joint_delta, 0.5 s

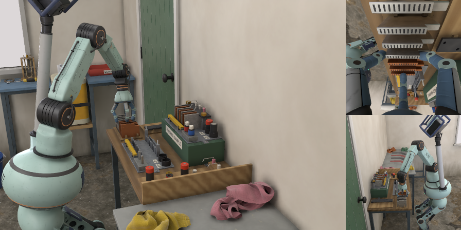R joints -47 26 103 -21 59 91, 314 290 83, -1 -27 -96, 86 -49 13, 70, tips 0 -49 146, 38 24 146, -31 18 145. Torso joints 214. Base. Camera -87 -1645 782, 31 89 -33, 94 -33 -1

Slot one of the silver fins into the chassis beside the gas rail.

R498490498502512497482t500508499i492491499m504498500
